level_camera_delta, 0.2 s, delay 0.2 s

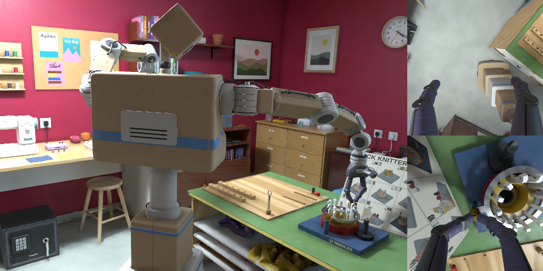R 609 483 1261, 0 100 0, -94 0 -34, 5, tips 0 -11 146, 0 11 146. L -282 217 1663, 0 100 0, 96 0 -27, 126, tips 0 75 146, 0 -74 147. Base. Camera 1380, 0 19 98, 100 -2 0

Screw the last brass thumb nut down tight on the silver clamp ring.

R500500500500388500499t500499501i500500500 L500500500500500500500 B500500500
